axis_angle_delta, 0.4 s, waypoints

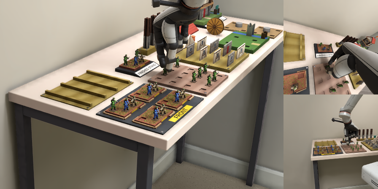R 619 -22 42, -3 3 -100, 56 -83 -4, 3, tips 21 49 177, 22 84 178, 9 62 105, -14 57 94, -30 55 85. Camera 427 1264 501, 18 -90 -40, -98 -22 5

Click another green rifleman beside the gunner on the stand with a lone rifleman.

position: 0.0 0.0 -0.3; rotation: -0.29 -0.77 0.57 0.1; gripper: 0.0; thumb: 0.1 0.8 -0.2; index: 0.1 -0.7 -0.2; middle: 0.0 0.0 -0.1; ring: 0.0 0.0 -0.1; little: 0.1 0.0 -0.1
